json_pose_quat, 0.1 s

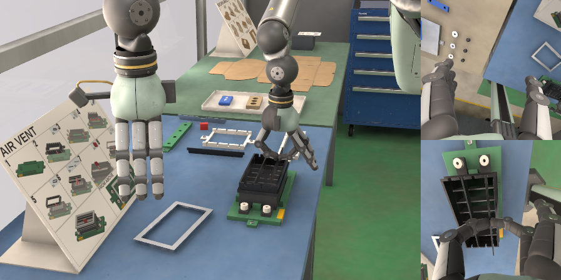R 364 -173 97, 1 0 -100, -100 0 -1, 0, tips 0 -9 129, 23 82 143, 0 6 130, -23 91 139. L 479 392 325, -1 1 -100, 34 -94 -1, 126, tips 0 76 145, 23 -74 147, 0 -74 147, -23 -74 147. Base. Camera 166 1087 679, 26 -88 -38, -96 -28 -2
{"right": {"position": [0.364, -0.173, 0.097], "rotation": [0.000, -0.708, 0.706, -0.004], "gripper": 0.000, "thumb": [0.000, -0.009, 0.129], "index": [0.023, 0.082, 0.143], "middle": [0.000, 0.006, 0.130], "ring": [-0.023, 0.091, 0.139]}, "left": {"position": [0.479, 0.392, 0.325], "rotation": [0.003, -0.985, -0.171, 0.003], "gripper": 0.126, "thumb": [0.000, 0.076, 0.145], "index": [0.023, -0.074, 0.147], "middle": [0.000, -0.074, 0.147], "ring": [-0.023, -0.074, 0.147]}, "base": [0.000, 0.000, 0.000]}

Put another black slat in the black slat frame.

{"right": {"rotation": [0.002, -0.708, 0.706, -0.002], "thumb": [0.000, -0.007, 0.127], "middle": [0.000, 0.002, 0.127]}}
